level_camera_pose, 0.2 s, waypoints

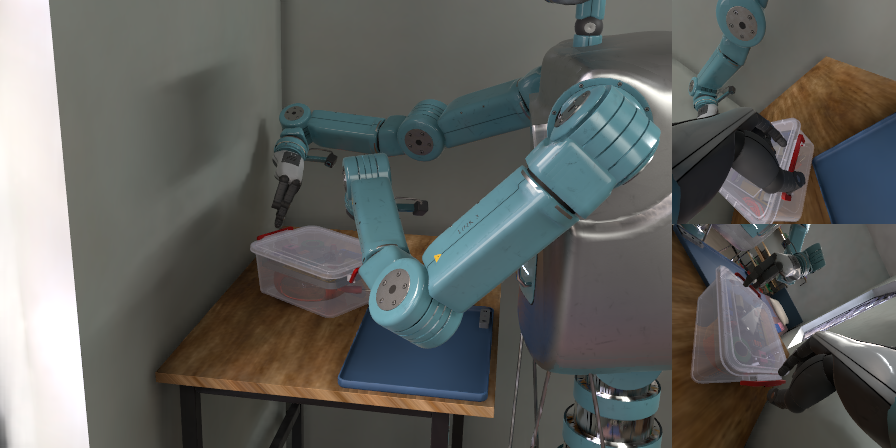R -106 487 1568, -26 92 -28, 5 -28 -96, 13, tips 15 27 124, 16 66 125, 6 44 74. L 64 499 1390, 0 99 14, -1 14 -99, 30, tips 15 -16 124, 15 -78 125, 6 -44 74. Base. Camera 598, 0 30 95, 100 -1 0
R474622642474592472505472404013t500500500i500500500m500500500 L516625598500599514499514401030t500500500i500500500m500500500 B500500500

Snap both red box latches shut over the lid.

R473621642474592472509473404015t500498500i500501500 L516627598501599512495512401016t501487498i502513499m500500498
